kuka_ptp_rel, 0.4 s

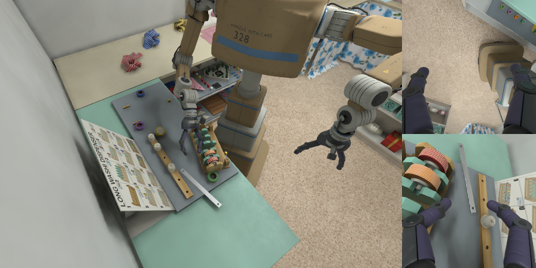R joints 19 15 -33 91 -20 -42 80, 518 -89 905, 69 42 -60, 72 -46 51, 56, tips 0 -36 146, 0 37 147. L joints 115 44 -128 96 -67 15 -131, 405 371 1009, 0 0 -100, 0 -100 0, 126, tips 0 75 146, 0 -74 147. Torso joints 590. Base. Camera 948 159 1675, -55 -26 -80, -44 90 0

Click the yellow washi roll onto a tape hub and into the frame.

R: PTP_REL {A1 1.07, A2 -15.46, A3 2.09, A4 -14.75, A5 11.80, A6 4.35, A7 10.49}
R: GRIP(60.6)
R: SET_thumb({thumb_x 0.0, thumb_y -1.3, thumb_z -0.2})
